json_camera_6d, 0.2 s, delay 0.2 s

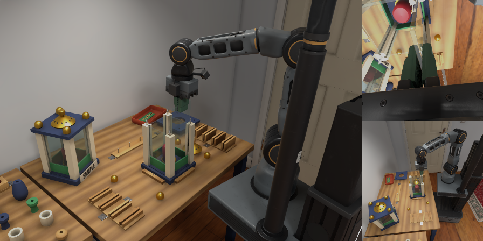R 1 -45 1041, -3 88 47, 77 32 -56, 5. Base. Camera 1516, 2 -88 -48
{"arm": {"position": [0.001, -0.045, 1.041], "rotation": [0.643, -0.343, 0.685, 0.765, 0.319, -0.559], "gripper": 0.005}, "base": [0.000, 0.000, 0.000]}

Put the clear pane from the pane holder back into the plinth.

{"arm": {"position": [0.000, 0.002, 1.067], "rotation": [0.643, -0.344, 0.684, 0.766, 0.319, -0.558], "gripper": 0.006}, "base": [0.000, 0.000, 0.000]}
